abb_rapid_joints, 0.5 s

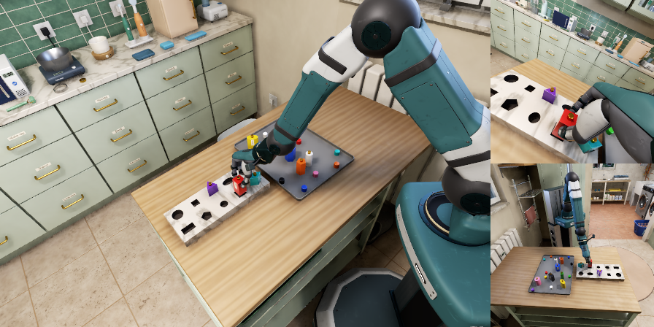R joints 30 36 120 -17 27, 547 -265 854, 24 20 -95, 63 -77 0, 15, tips 15 24 125, 15 65 126, 7 44 66. Torso joints 620. Base. Camera 438 335 1550, 9 -69 -72, -100 -4 -9
MoveAbsJ [29.7,35.6,120.0,-16.8,26.7], vmax, fine, tool0;
g_MoveTo 15.4;
Set_thumb [15.3,23.8,124.7];
Set_index [15.3,64.6,126.1];
Set_middle [6.9,43.8,66.2];
Set_torso [620.0];
Set_base [0.0,0.0,0.0];

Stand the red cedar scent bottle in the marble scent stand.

MoveAbsJ [29.7,37.9,119.8,-19.7,27.2], vmax, fine, tool0;
g_MoveTo 0.3;
Set_thumb [16.0,30.5,123.6];
Set_index [16.1,58.0,124.6];
Set_middle [6.8,43.8,66.1];
Set_base [0.1,0.0,0.0];
